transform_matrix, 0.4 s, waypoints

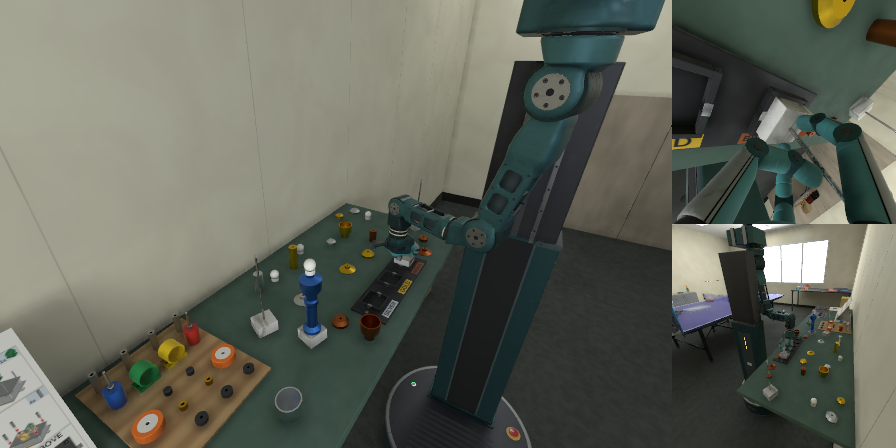R -104 -314 54, -59 1 -81, -81 1 59, 38, tips 0 30 106, 22 13 153, -22 13 153. Base. Camera 853 -27 697, -76 -45 -47, -52 86 1
matrix: -0.016 -0.806 -0.592 -0.104 -1.000 0.012 0.011 -0.314 -0.002 0.592 -0.806 0.054; gripper: 0.038; thumb: 0.000 0.030 0.106; index: 0.022 0.013 0.153; middle: -0.022 0.013 0.153
base: 0.000 0.000 0.000

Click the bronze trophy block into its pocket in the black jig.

matrix: -0.016 -0.806 -0.592 -0.104 -1.000 0.012 0.011 -0.314 -0.002 0.592 -0.806 0.045; gripper: 0.037; middle: -0.022 0.013 0.152
